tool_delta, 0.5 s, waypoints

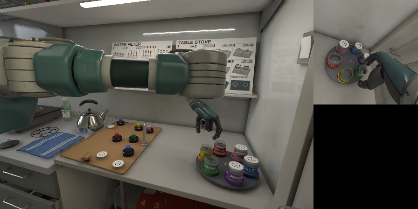R 210 284 584, 0 100 -1, 72 -1 -69, 58, tips 15 10 125, 23 83 126, 6 84 126, -10 40 66, -22 39 59. Base. Camera 1303, 0 27 96, 100 0 0

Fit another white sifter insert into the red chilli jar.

R514332524500499431499t500499500i500500500m500500500r500500500l500500499 B500500500
